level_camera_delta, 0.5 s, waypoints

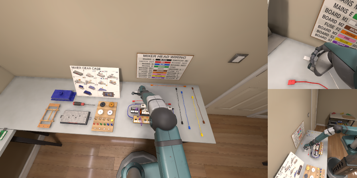R 42 859 491, -31 94 10, 31 0 95, 0, tips 19 43 107, 22 55 108, 6 44 64. Base. Head 82 58. Camera 930, 0 85 53, 100 0 0

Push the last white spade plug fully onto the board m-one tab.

R500485498500500500500t501512492i500488492m500501498
